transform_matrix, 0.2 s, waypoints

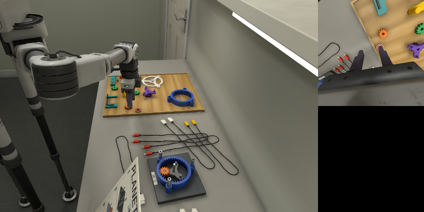R 575 3 84, 0 0 -100, 22 98 0, 42. Base. Camera 587 -802 641, 11 80 -59, 99 -12 2
matrix: -0.976 0.219 0.002 0.575 0.219 0.976 -0.001 0.003 -0.002 0.000 -1.000 0.084; gripper: 0.042
base: 0.000 0.000 0.000

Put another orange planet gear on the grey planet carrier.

matrix: -0.981 0.194 0.002 0.563 0.194 0.981 -0.001 0.047 -0.002 0.000 -1.000 0.068
